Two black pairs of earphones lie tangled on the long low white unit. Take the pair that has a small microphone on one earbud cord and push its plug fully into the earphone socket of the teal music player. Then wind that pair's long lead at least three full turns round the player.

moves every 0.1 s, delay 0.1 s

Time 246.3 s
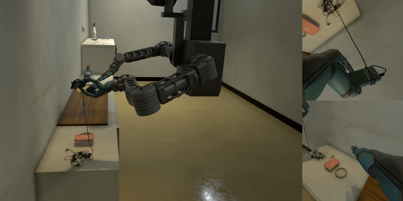C516 R438608695519590461410500457030t555604574i527644596m504654602r482645597e532548757 L424577586407466489534406499025t517480624i516426625m506455562r490457555e499570509

L518499474487477460500
L521498469492474461500e483476520
L520499470496472465500e484453514
L517498473499471471500e487436510
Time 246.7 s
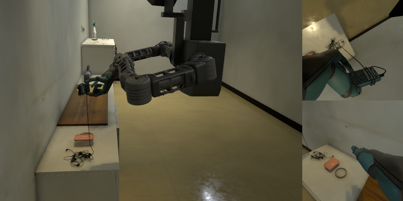C516 R438608695519590461410500457030t555604574i527644596m504654602r482645597e532547757 L433579574410515459477404513025t517480624i515425625m506455562r490457555e491558516

Re500501500 L515498475501471475500e493438510
L514498479503467476500t501473493e497447512
L513499483505463475500e497459517
L509499492508459477500e496471521
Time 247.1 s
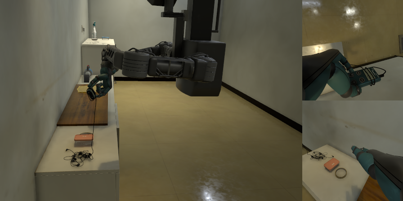C516 R438608695519590461410500457030t555604574i527644596m504654602r482645597e532548757 L440579565441541431447415496025t517480625i515426625m506455562r490457555e490540519

L504500500510458480500e494483523
L500501507511457483500e493495522
L498501510512457485500e494505516
L495502512513457488500e494513510
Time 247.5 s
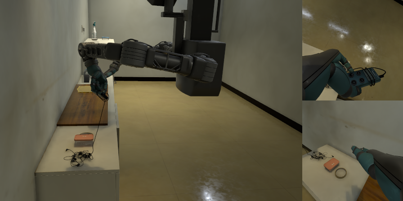C516 R438608695519590461410500457030t555604574i527644596m504654602r482645597e532548757 L444580566510563423445439443025t516480625i515426625m506455562r490457555e486533529

L491502513514456490500e497517502
L486502515514456493500e498517498
L480503516514456496500e501515492
L474503516513455499500
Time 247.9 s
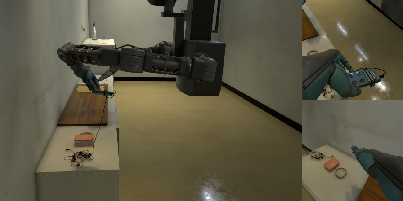C516 R438608695519590461410500457030t555604574i527644596m504654602r482645597e532548757 L440581573556573460489459410025t516480625i516426625m506455562r490457555e486539529

L469504513511454501500
L470505506509454502500
L475506498507454503500e520504454
L485506494506453505500
